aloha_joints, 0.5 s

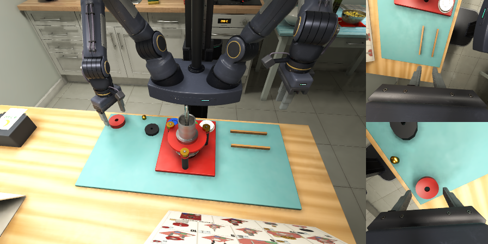R joints 14 16 1 118 -29 44 -59, 371 -305 914, 1 0 -100, 92 -40 0, 82. L joints 43 11 48 98 -29 78 -73, 407 297 1070, 0 0 -100, -100 -9 0, 28. Torso joints 513. Base. Camera 912 59 1495, -67 -10 -73, -12 99 -3
[0.758, 0.191, 0.839, 1.715, -0.503, 1.356, -1.280, 0.25, 0.252, 0.284, 0.025, 2.068, -0.507, 0.767, -1.025, 0.74, 0.513, 0.000, 0.000, 0.000]

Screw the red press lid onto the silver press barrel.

[0.754, 0.193, 0.840, 1.714, -0.504, 1.358, -1.276, 0.25, 0.247, 0.305, 0.021, 2.068, -0.517, 0.749, -1.008, 0.74, 0.513, 0.000, 0.000, 0.000]
